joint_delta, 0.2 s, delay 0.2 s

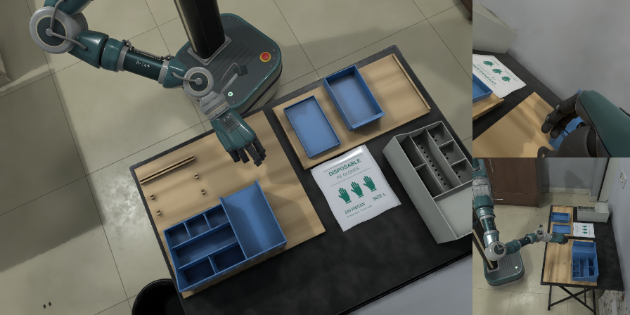R joints -6 60 -25 106 -23 -36 87, 517 -356 62, 47 -10 -88, 86 -17 48, 17, tips 15 31 124, 24 62 125, 6 63 126, -10 41 66, -21 39 59. Torso joints 713. Base. Camera 750 -540 1004, -27 15 -95, 74 67 -10

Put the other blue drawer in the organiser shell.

R753511272486711551237501t500500500i500500500m500501500r500500500l500500500 B500500500
